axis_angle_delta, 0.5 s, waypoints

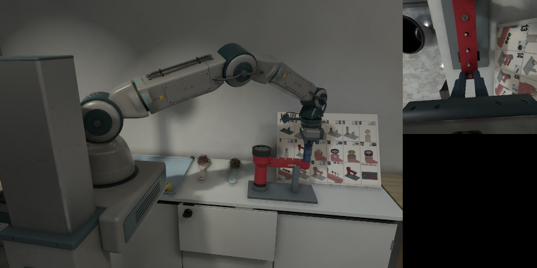R 446 -572 153, 1 0 -100, 100 3 1, 15. Base. Camera -568 -400 557, 93 20 -31, 21 -98 -2

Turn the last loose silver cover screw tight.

position: 0.0 0.0 0.0; rotation: -0.10 -0.10 -0.99 0.1; gripper: 0.0
base: 0.0 0.0 0.0
